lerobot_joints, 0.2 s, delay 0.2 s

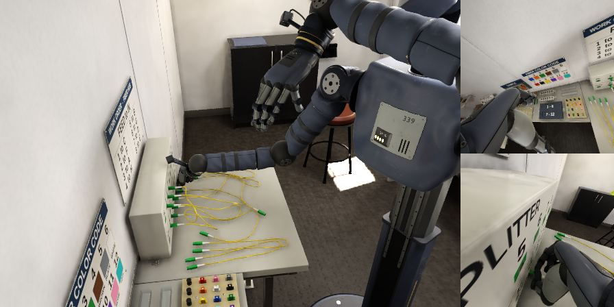R joints 14 25 22 66 -24 -68 106, 470 -663 937, 39 -20 -90, -46 -89 0, 0, tips 17 39 106, 19 51 108, 7 44 69, -10 41 60, -21 40 55. L joints 129 5 -83 93 92 -97 88, 433 -85 1471, 0 0 -100, -100 0 0, 96, tips 15 12 123, 21 -106 124, 4 -106 125, -13 -107 122, -28 -104 102. Torso joints 911. Base. Camera 863 419 1787, -44 -73 -53, -84 54 -5
{"right_j1.pos": 14.4, "right_j2.pos": 24.6, "right_j3.pos": 22.3, "right_j4.pos": 65.8, "right_j5.pos": -23.6, "right_j6.pos": -67.7, "right_j7.pos": 105.5, "right_grip.pos": 0, "right_thumb_x.pos": 17.2, "right_thumb_y.pos": 39.5, "right_thumb_z.pos": 105.9, "right_index_x.pos": 19.3, "right_index_y.pos": 50.8, "right_index_z.pos": 107.9, "right_middle_x.pos": 6.8, "right_middle_y.pos": 43.9, "right_middle_z.pos": 68.6, "right_ring_x.pos": -9.8, "right_ring_y.pos": 41.3, "right_ring_z.pos": 60.3, "right_little_x.pos": -21.2, "right_little_y.pos": 40.2, "right_little_z.pos": 54.9, "left_j1.pos": 128.5, "left_j2.pos": 5.5, "left_j3.pos": -83.3, "left_j4.pos": 93.5, "left_j5.pos": 92.0, "left_j6.pos": -96.7, "left_j7.pos": 88.2, "left_grip.pos": 100, "left_thumb_x.pos": 15.1, "left_thumb_y.pos": 12.0, "left_thumb_z.pos": 123.1, "left_index_x.pos": 21.1, "left_index_y.pos": -105.7, "left_index_z.pos": 124.2, "left_middle_x.pos": 4.0, "left_middle_y.pos": -106.2, "left_middle_z.pos": 125.3, "left_ring_x.pos": -12.5, "left_ring_y.pos": -106.9, "left_ring_z.pos": 121.6, "left_little_x.pos": -28.1, "left_little_y.pos": -104.4, "left_little_z.pos": 102.2, "t1.pos": 911.0, "forward.pos": 0.0, "left.pos": 0.0, "turn_left.pos": 0.0}

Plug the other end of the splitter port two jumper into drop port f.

{"right_j1.pos": 8.4, "right_j2.pos": 23.1, "right_j3.pos": 24.6, "right_j4.pos": 73.9, "right_j5.pos": -22.4, "right_j6.pos": -69.9, "right_j7.pos": 104.3, "right_grip.pos": 3, "right_thumb_x.pos": 17.2, "right_thumb_y.pos": 30.4, "right_thumb_z.pos": 105.8, "right_index_x.pos": 17.2, "right_index_y.pos": 63.4, "right_index_z.pos": 107.7, "right_middle_x.pos": 5.8, "right_middle_y.pos": 45.0, "right_middle_z.pos": 71.7, "right_ring_x.pos": -9.8, "right_ring_y.pos": 39.3, "right_ring_z.pos": 64.5, "right_little_x.pos": -21.2, "right_little_y.pos": 39.2, "right_little_z.pos": 58.9, "left_j1.pos": 128.6, "left_j2.pos": 5.5, "left_j3.pos": -83.3, "left_j4.pos": 93.5, "left_j5.pos": 92.0, "left_j6.pos": -96.7, "left_j7.pos": 88.3, "left_grip.pos": 100, "left_thumb_x.pos": 15.1, "left_thumb_y.pos": 12.0, "left_thumb_z.pos": 123.1, "left_index_x.pos": 21.1, "left_index_y.pos": -105.7, "left_index_z.pos": 124.2, "left_middle_x.pos": 4.0, "left_middle_y.pos": -106.2, "left_middle_z.pos": 125.3, "left_ring_x.pos": -12.5, "left_ring_y.pos": -106.9, "left_ring_z.pos": 121.6, "left_little_x.pos": -28.1, "left_little_y.pos": -104.4, "left_little_z.pos": 102.2, "t1.pos": 911.0, "forward.pos": 0.0, "left.pos": 0.0, "turn_left.pos": 0.0}
